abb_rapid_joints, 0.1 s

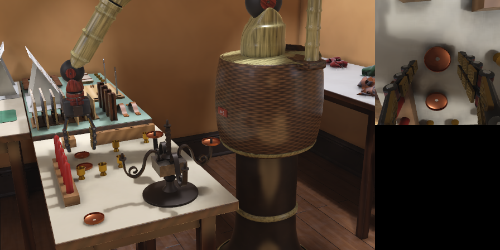R joints 20 54 31 60 0 34 -105, 672 -235 805, 0 0 -100, -100 8 0, 75. Torso joints 365. Base. Camera 958 1289 1378, -41 -86 -32, -90 44 -3
MoveAbsJ [20.2,54.3,31.3,59.7,0.1,34.3,-105.5], vmax, fine, tool0;
g_MoveTo 75.1;
Set_torso [364.9];
Set_base [0.0,0.0,0.0];

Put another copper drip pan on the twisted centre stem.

MoveAbsJ [20.2,55.9,31.1,58.7,0.1,33.9,-105.5], vmax, fine, tool0;
Set_base [-0.1,0.0,0.0];
